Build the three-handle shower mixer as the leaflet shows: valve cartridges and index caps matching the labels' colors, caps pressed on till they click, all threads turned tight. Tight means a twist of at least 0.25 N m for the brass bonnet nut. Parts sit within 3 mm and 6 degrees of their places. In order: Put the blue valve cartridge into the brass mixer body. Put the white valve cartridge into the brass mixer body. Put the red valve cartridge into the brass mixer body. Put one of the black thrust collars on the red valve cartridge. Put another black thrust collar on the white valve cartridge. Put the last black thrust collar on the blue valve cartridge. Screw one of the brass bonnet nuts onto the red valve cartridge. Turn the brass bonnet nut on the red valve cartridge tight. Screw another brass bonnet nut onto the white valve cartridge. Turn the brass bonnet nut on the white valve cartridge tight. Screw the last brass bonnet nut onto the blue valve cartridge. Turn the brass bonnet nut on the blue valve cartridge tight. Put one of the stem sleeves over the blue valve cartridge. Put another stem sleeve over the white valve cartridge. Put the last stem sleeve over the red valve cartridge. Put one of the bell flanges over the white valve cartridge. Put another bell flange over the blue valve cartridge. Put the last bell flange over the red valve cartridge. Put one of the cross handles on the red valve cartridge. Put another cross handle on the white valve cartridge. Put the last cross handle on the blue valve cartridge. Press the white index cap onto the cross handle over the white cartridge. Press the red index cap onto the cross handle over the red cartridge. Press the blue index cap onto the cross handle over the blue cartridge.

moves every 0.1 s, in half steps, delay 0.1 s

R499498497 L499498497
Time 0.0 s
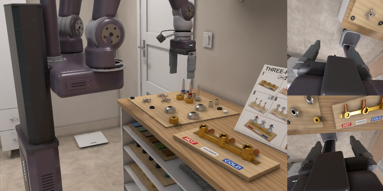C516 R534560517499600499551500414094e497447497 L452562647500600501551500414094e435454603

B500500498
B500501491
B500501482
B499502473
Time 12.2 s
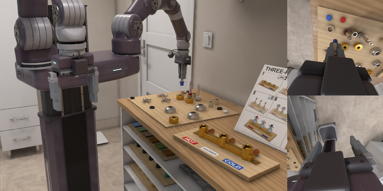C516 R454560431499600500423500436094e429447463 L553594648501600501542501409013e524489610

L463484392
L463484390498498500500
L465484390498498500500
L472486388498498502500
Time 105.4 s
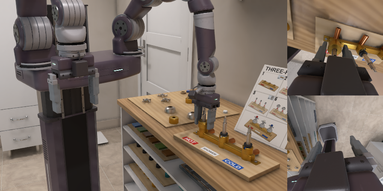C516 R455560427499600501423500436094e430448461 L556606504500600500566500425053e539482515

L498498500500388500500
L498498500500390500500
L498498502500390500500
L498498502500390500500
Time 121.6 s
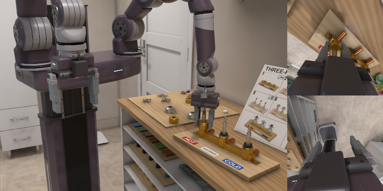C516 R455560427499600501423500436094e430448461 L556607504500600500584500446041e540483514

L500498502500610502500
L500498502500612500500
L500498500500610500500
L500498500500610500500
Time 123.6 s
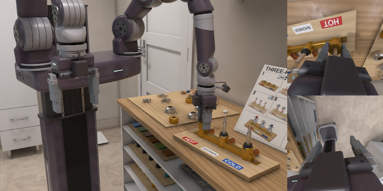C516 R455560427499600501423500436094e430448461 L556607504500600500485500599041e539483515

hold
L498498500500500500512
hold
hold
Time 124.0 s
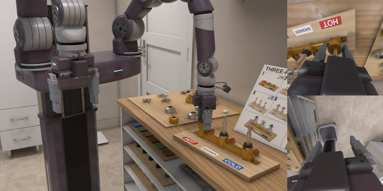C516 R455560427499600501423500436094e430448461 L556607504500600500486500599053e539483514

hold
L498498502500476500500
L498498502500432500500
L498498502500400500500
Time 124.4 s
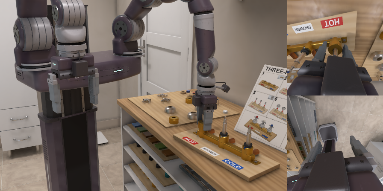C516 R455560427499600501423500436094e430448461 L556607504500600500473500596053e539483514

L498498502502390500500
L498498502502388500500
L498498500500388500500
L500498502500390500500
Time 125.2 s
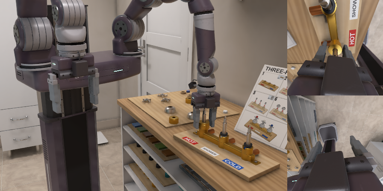C516 R455560427499600501423500436094e430448461 L556607505500600500406500466053e540483515

L498498500500390500500
L498498502500390498500
L498498502500388498500
L498498500500390500500
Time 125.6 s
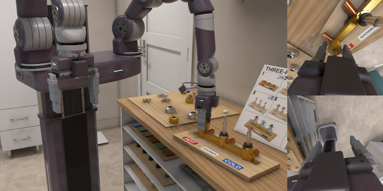C516 R455560427499600501423500436094e430448461 L556607504500600500461500408053e540483514

L498498500500390500500
L498498502500390500500
L498498502500390500500
L498498502500390500500
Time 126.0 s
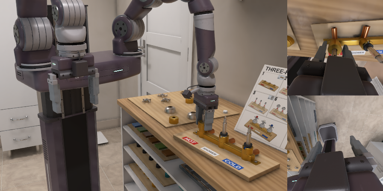C516 R455560427499600501423500436094e430448461 L556607504500600500540500409053e540483514

L498498502500388500500
L498498500500390500500
L498498500502390498500
L498498502502390498500
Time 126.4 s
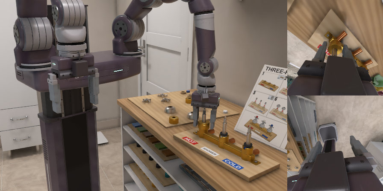C516 R455560427499600501423500436094e430448461 L556607504500600500595500468053e540483515

L498500502500388500500
L500498500500388500500
L498498502500390500500
L498498502500416498500
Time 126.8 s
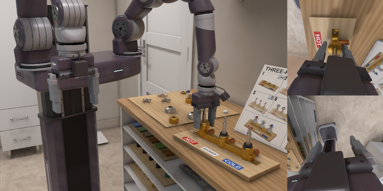C516 R455560427499600501423500436094e430448461 L556607504500600500588500548053e540483514

L498498502500458498500
hold
hold
L500500500500500500460
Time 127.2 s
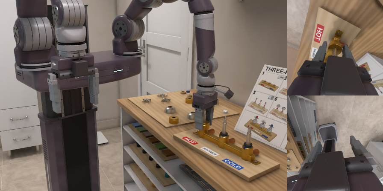C516 R455560427499600501423500436094e430448461 L556607505500600500570500571053e540483514

L500500500500500500460
L498498502500500500460
L498498502500500500490
L498498502500526500490
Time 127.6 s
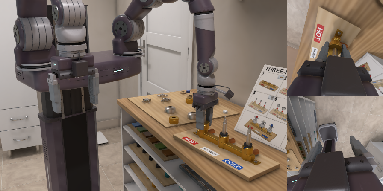C516 R455560427499600501423500436094e430448461 L556607504500600500570500571042e540483514

L498498502500568500490
L498498502500600500500
L498498502500610500500
L498498502500610500500
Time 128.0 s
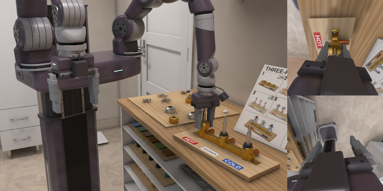C516 R455560427499600501423500436094e430448461 L556607504500600500597500525042e540483514

L498498502500610502500
L498498502500610502500
L500498502500612502500
L500498502500610502500
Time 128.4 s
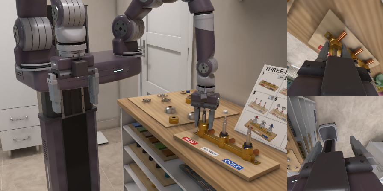C516 R455560427499600501423500436094e430448461 L556607504501600500584500446042e540483514

L500498502500612502500
L500498502500610502500
L500498502500610502500
L500498500500610502500
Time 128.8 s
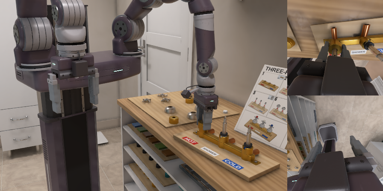C516 R455560427499600501423500436094e430448461 L556608504500600500517500401042e540483514

L500498500500610500500
L500498500500610500500
L500498500500610500500
L500498500498612500500
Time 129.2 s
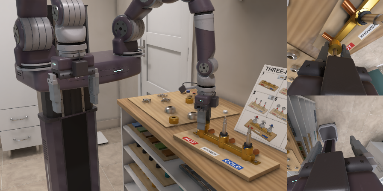C516 R455560427499600501423500436094e430448461 L556608505500600500448500414042e540483514

L500498500498612500500
L500498500500610500500
L500498500500610502500
L498498500500610502500
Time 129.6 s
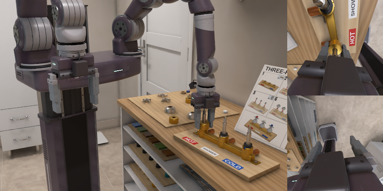C516 R455560427499600501423500436094e430448461 L556608505500600500400501490042e540483514

L498498500500612502500
L498498500500612502500
L498498500500610502500
Re500498500 L498498500500610502500e496502504
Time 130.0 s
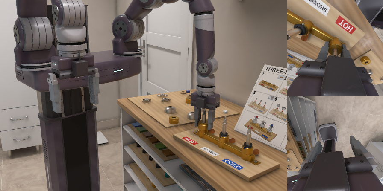C516 R455560427499600501423500436094e430448461 L556608505501600500425501566042e540483514

L498498500500612502500
L498498500500588502500
L498498500500546500500
L498498500500516500500
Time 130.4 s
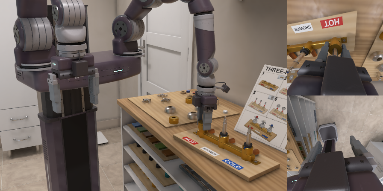C516 R455560427499600501423500436094e430448461 L556608505500600500483500598042e540483514

hold
hold
hold
L498498500500546500500
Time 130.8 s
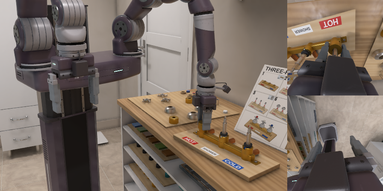C516 R455560427499600501423500436094e430448461 L556608505500600500485500599042e540483514

L498498500500582500500
L498498500500562500500
L498498500498526500500
L498500500500508500500
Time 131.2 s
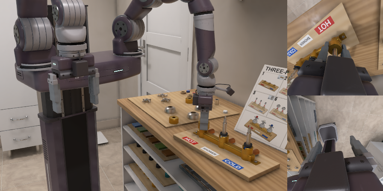C516 R455560427499600501423500436094e430448461 L556608505500600500523500597042e540483514

hold
hold
L498498500500502500515
hold
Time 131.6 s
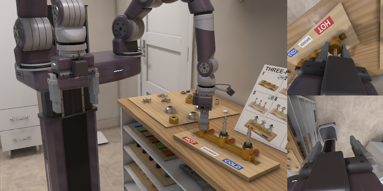C516 R455560427499600501423500436094e430448461 L556608504500600500524500597042e540483514

hold
hold
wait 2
L498500502
hold
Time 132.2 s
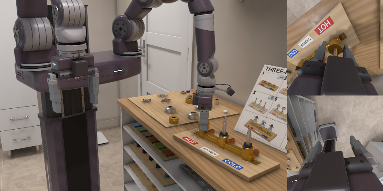C516 R455560427499600501423500436094e430448461 L556608504500600500525500597057e540483514

hold
L498472502500492500500
L498442502500484500500
L498416502500476500500
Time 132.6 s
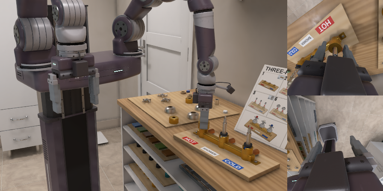C516 R455560427499600501423500436094e430448461 L556604504500600500521500598057e539482515

L498402502500470500500
L495408506500466500500
L491428513502464502500
L486458523502462502500
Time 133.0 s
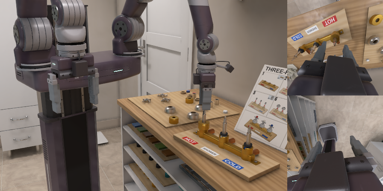C516 R455560427499600501423500436094e430448461 L555585505501600499499501600057e531467520

L483484530502462502500
L480496534500462500500
L480500534500462500500
L478502534500462500500
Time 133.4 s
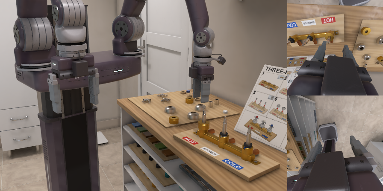C516 R455560427499600501423500436094e430448461 L552582511500600499471501596057e527461525

L479506532502464500500
L481512530502464500500
L483516528500462500500
L483518528500462500500
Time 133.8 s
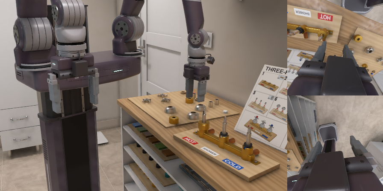C516 R455560427499600501423500436094e430448461 L548584518500600500446500584057e527461528

L483518528500464500500
L481520528500464500500
L481520528500464500500
L481520528502462500500
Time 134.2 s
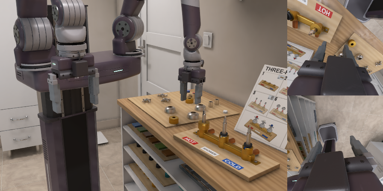C516 R455560427499600501423500436094e430448461 L545589524500600499425500566057e529463530

L483518528502462500500
Re500498500 L483518526500464500500e502516516
L483520528500464500500
L483518528500464500500e517516516
